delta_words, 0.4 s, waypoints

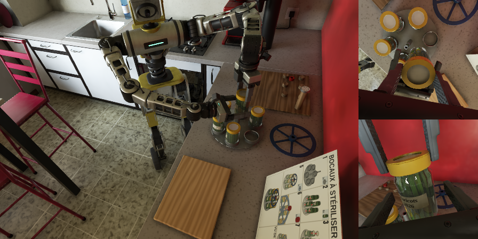R 201 637 656, 98 11 19, 19 0 -98, 95. L 199 571 655, 0 100 0, 27 0 -96, 58. Base. Camera 1725, -7 73 68, 99 10 0

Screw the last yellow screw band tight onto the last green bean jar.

R tipaway 0 close 51 L up 1 away 1 close 13 B500500500
